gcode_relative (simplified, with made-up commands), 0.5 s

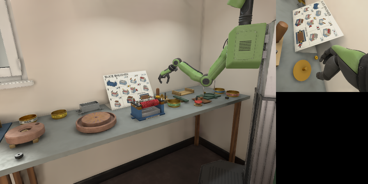R 622 -211 154, 13 -27 -95, 97 23 7, 38, tips 14 20 124, 24 73 126, 6 74 126, -10 41 66. Base. Camera 139 1170 438, 47 -85 -25, -88 -47 -5

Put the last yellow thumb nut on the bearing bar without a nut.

G91 G1 X0.0 Y-0.1 Z-42.5 A0.0 B0.0 C0.0 S37.8
